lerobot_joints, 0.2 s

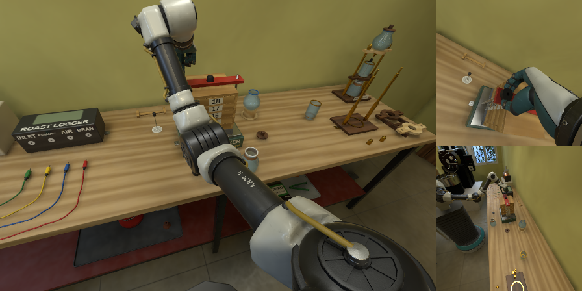R joints 72 14 68 -9 -101 19, 649 -405 301, 0 0 -100, 82 -57 0, 24, tips 15 26 124, 24 65 125, 6 64 125, -10 43 56, -22 42 51. Torso joints 279. Base. Head -42 40. Camera 100 -61 602, 51 -51 -69, -67 -74 6
{"j1.pos": 72.4, "j2.pos": 14.1, "j3.pos": 68.1, "j4.pos": -9.1, "j5.pos": -101.2, "j6.pos": 19.0, "grip.pos": 25, "thumb_x.pos": 15.3, "thumb_y.pos": 26.0, "thumb_z.pos": 124.1, "index_x.pos": 24.2, "index_y.pos": 65.3, "index_z.pos": 125.2, "middle_x.pos": 6.4, "middle_y.pos": 64.1, "middle_z.pos": 125.2, "ring_x.pos": -10.1, "ring_y.pos": 42.9, "ring_z.pos": 56.0, "little_x.pos": -22.0, "little_y.pos": 42.2, "little_z.pos": 51.0, "t1.pos": 279.1, "forward.pos": 0.0, "left.pos": 0.0, "turn_left.pos": 0.0, "pan.pos": -42.0, "tilt.pos": 40.0}

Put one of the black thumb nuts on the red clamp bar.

{"j1.pos": 72.4, "j2.pos": 14.2, "j3.pos": 68.0, "j4.pos": -8.9, "j5.pos": -101.1, "j6.pos": 19.0, "grip.pos": 9, "thumb_x.pos": 16.8, "thumb_y.pos": 35.8, "thumb_z.pos": 121.9, "index_x.pos": 23.4, "index_y.pos": 59.0, "index_z.pos": 123.9, "middle_x.pos": 6.3, "middle_y.pos": 60.7, "middle_z.pos": 124.0, "ring_x.pos": -10.2, "ring_y.pos": 43.1, "ring_z.pos": 55.9, "little_x.pos": -21.4, "little_y.pos": 41.8, "little_z.pos": 50.9, "t1.pos": 279.2, "forward.pos": 0.0, "left.pos": 0.0, "turn_left.pos": 0.0, "pan.pos": -42.0, "tilt.pos": 40.0}
